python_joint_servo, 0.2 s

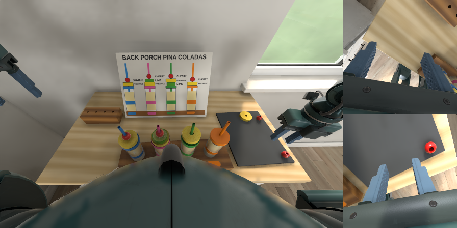R joints 94 95 -96 128 -91 89 -133, 302 -393 105, -1 0 -100, -24 -97 0, 38. L joints 135 83 -108 112 -75 113 -125, 339 412 269, -1 0 -100, 42 -91 0, 71. Torso joints 428. Base. Head 0 50. Camera 106 0 472, 64 0 -77, 0 -100 0
right.servo_j([1.645, 1.664, -1.678, 2.238, -1.591, 1.554, -2.323])
right.gripper.move(0.038)
left.servo_j([2.358, 1.456, -1.893, 1.948, -1.305, 1.970, -2.174])
left.gripper.move(0.071)
torso.move(0.428)
base.move(0.000, 0.000, 0.000)
head.move(0.002, 0.872)

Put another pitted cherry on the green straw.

right.servo_j([1.644, 1.786, -1.734, 2.196, -1.634, 1.511, -2.467])
left.servo_j([2.364, 1.449, -1.888, 1.941, -1.299, 1.979, -2.173])
torso.move(0.424)
